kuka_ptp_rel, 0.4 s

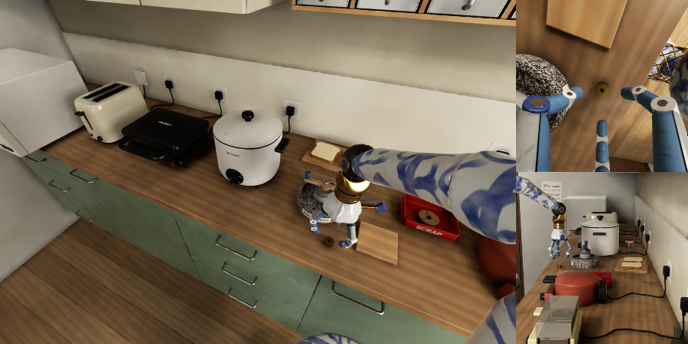R joints 12 19 45 111 -15 57 -133, 422 174 71, -1 0 -100, -99 13 1, 64, tips 0 -40 146, 35 20 147, -34 20 146. Torso joints 499. Base. Camera 13 191 628, 64 35 -69, 48 -88 0

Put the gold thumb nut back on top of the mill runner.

PTP_REL {A1 -0.41, A2 1.49, A3 -0.16, A4 1.09, A5 -1.60, A6 -1.93, A7 -1.16}
GRIP(63.9)
